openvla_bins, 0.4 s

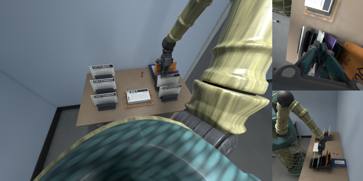R 222 -131 759, 4 77 64, -15 -63 76, 4. Base. Head -30 54. Camera 1476, 0 -59 -81

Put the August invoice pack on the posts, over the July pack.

104 81 82 121 129 128 0 128 128 128 128 128
